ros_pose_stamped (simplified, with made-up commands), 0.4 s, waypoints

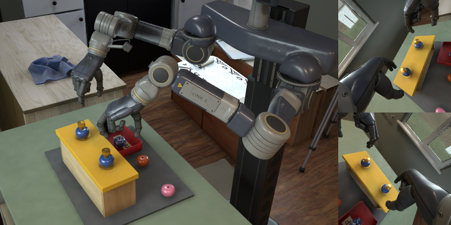R 534 -233 270, 0 0 -100, 97 25 0, 40, tips 15 9 125, 15 84 125, 6 44 74, -10 41 66, -21 39 59. L 567 -20 269, 0 0 -100, -74 67 0, 68, tips 15 -5 124, 24 -88 125, 7 -88 126, -10 -41 66, -22 -39 59. Base. Camera 1108 769 957, -56 -62 -54, -75 66 3
right_pose: {position: {x: 0.5342, y: -0.2332, z: 0.2703}, orientation: {x: 0.613, y: 0.790, z: 0.000, w: 0.001}}
right_gripper: {position: 0.0399}
right_thumb: {thumb_x: 0.0154, thumb_y: 0.0089, thumb_z: 0.1246}
right_index: {index_x: 0.0150, index_y: 0.0841, index_z: 0.1250}
right_middle: {middle_x: 0.0064, middle_y: 0.0436, middle_z: 0.0740}
right_ring: {ring_x: -0.0102, ring_y: 0.0405, ring_z: 0.0658}
right_little: {little_x: -0.0211, little_y: 0.0394, little_z: 0.0594}
left_pose: {position: {x: 0.5671, y: -0.0200, z: 0.2689}, orientation: {x: 0.404, y: -0.915, z: 0.001, w: 0.000}}
left_gripper: {position: 0.0685}
left_thumb: {thumb_x: 0.0146, thumb_y: -0.0047, thumb_z: 0.1243}
left_index: {index_x: 0.0241, index_y: -0.0882, index_z: 0.1250}
left_middle: {middle_x: 0.0067, middle_y: -0.0882, middle_z: 0.1255}
left_ring: {ring_x: -0.0101, ring_y: -0.0407, ring_z: 0.0660}
left_little: {little_x: -0.0217, little_y: -0.0392, little_z: 0.0592}
base: {forward: 0.0000, left: 0.0000, turn_left: 0.000}

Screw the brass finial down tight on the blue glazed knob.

right_pose: {position: {x: 0.5334, y: -0.2320, z: 0.2715}, orientation: {x: 0.613, y: 0.790, z: 0.000, w: 0.001}}
right_thumb: {thumb_x: 0.0154, thumb_y: 0.0090, thumb_z: 0.1246}
right_index: {index_x: 0.0150, index_y: 0.0840, index_z: 0.1255}
right_middle: {middle_x: 0.0063, middle_y: 0.0436, middle_z: 0.0736}
right_ring: {ring_x: -0.0100, ring_y: 0.0404, ring_z: 0.0654}
right_little: {little_x: -0.0215, little_y: 0.0394, little_z: 0.0588}
left_pose: {position: {x: 0.5674, y: -0.0198, z: 0.2681}, orientation: {x: 0.404, y: -0.915, z: 0.000, w: 0.000}}
left_gripper: {position: 0.0684}
left_thumb: {thumb_x: 0.0144, thumb_y: -0.0048, thumb_z: 0.1243}
left_index: {index_x: 0.0242, index_y: -0.0882, index_z: 0.1249}
left_middle: {middle_x: 0.0066, middle_y: -0.0880, middle_z: 0.1255}
left_ring: {ring_x: -0.0101, ring_y: -0.0407, ring_z: 0.0662}
left_little: {little_x: -0.0213, little_y: -0.0392, little_z: 0.0587}
